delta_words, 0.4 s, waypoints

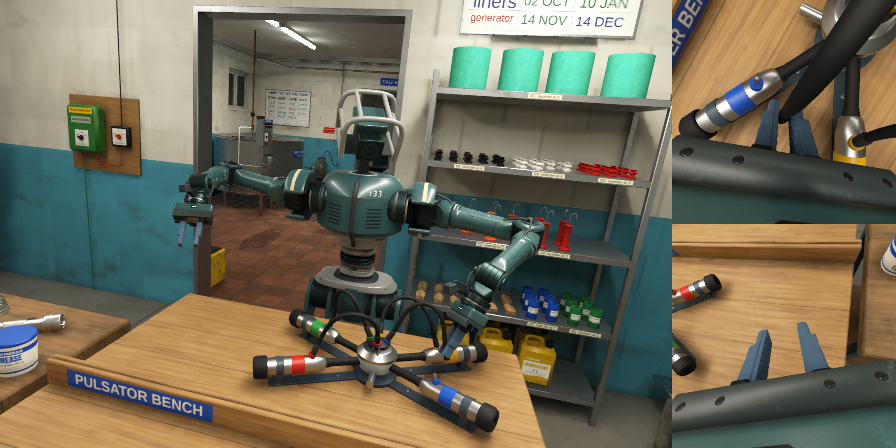R -398 373 1169, 7 71 -70, -99 0 -10, 32. L 306 518 914, -47 85 -24, -9 23 97, 13. Base. Camera 633, 2 24 97, 100 -8 0

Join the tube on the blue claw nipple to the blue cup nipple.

R right 0 L left 16 up 1 near 17 tipnear 4 ccw 2 tipleft 1 close 13 B500500500
